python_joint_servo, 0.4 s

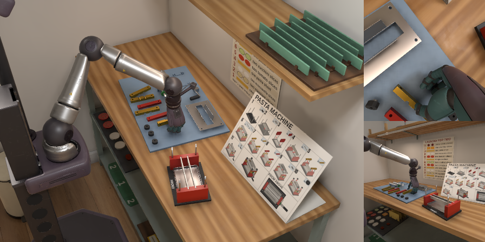R joints -35 49 -64 93 52 70 40, 547 -6 45, -4 66 -75, 13 -74 -66, 35, tips 15 24 124, 21 70 126, 4 79 127, -12 70 122, -27 72 109. Torso joints 618. Base. Camera -46 -1334 1290, 33 68 -65, 90 -44 -1
arm.servo_j([-0.605, 0.854, -1.119, 1.631, 0.915, 1.214, 0.701])
arm.gripper.move(0.035)
arm.move_thumb(0.015, 0.024, 0.124)
arm.move_index(0.021, 0.070, 0.126)
arm.move_middle(0.004, 0.079, 0.127)
arm.move_ring(-0.012, 0.070, 0.122)
arm.move_little(-0.027, 0.072, 0.109)
torso.move(0.618)
base.move(0.000, 0.000, 0.000)

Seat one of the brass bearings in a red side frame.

arm.servo_j([-0.746, 0.882, -1.218, 1.643, 0.818, 1.160, 0.825])
arm.gripper.move(0.032)
arm.move_thumb(0.016, 0.024, 0.124)
arm.move_middle(0.004, 0.071, 0.126)
